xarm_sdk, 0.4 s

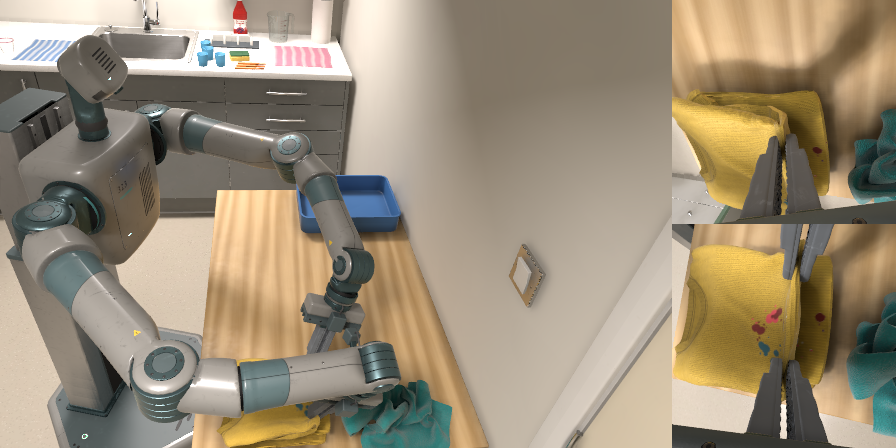R 650 -343 872, -38 16 -91, 90 27 -33, 6. L 616 -232 873, -24 -33 -91, 91 26 -33, 6. Base. Camera 704 -914 1798, -7 79 -61, 98 16 8
right.set_servo_cartesian([650.3, -343.1, 871.9, -159.9, -14.4, 101.2])
right.set_gripper_position(41)
left.set_servo_cartesian([616.1, -231.6, 872.7, -160.0, 13.7, 111.2])
left.set_gripper_position(40)
base.move(0.0, 0.0, 0.0)

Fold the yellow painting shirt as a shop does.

right.set_servo_cartesian([656.6, -341.2, 865.2, -157.4, -13.7, 100.6])
right.set_gripper_position(34)
left.set_servo_cartesian([622.8, -229.3, 865.5, -157.6, 13.5, 111.9])
left.set_gripper_position(37)
